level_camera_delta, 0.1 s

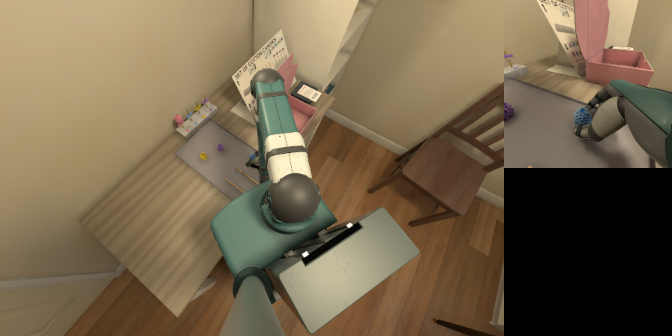R 8 913 471, -54 76 35, 54 0 84, 19, tips 15 21 125, 15 68 125, 6 43 74. Base. Head -30 66. Camera 943, 0 91 41, 100 0 0

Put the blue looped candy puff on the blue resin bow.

R500500500500500500484t500507499i501496499m500500497 B500500500
